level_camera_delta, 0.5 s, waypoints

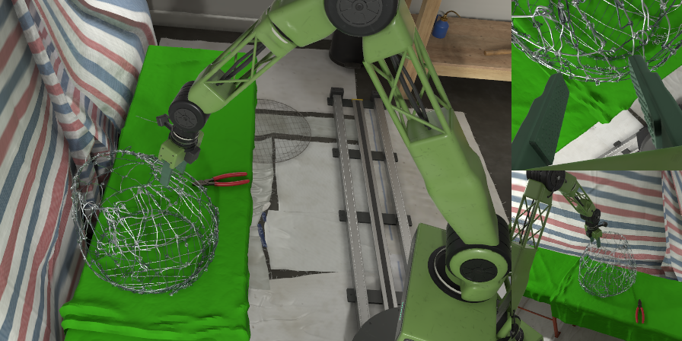R -129 1039 1018, -22 98 4, 52 8 85, 56. Camera 1408, 6 70 71, 100 -8 0

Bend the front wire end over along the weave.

R480556505501500502444
